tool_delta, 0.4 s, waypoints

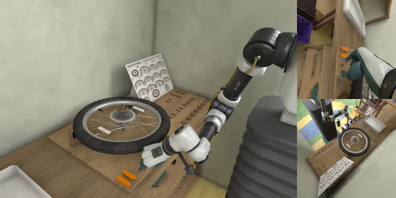R 32 620 628, -10 88 47, -94 7 -32, 18, tips 15 23 124, 15 70 125, 6 43 74, -10 40 66, -21 39 60. Base. Camera 1477, 2 45 89, 100 -4 0

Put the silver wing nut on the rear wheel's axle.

R460461552509493529501t500500500i500500500m500500500r500499500l501499500 B500500500
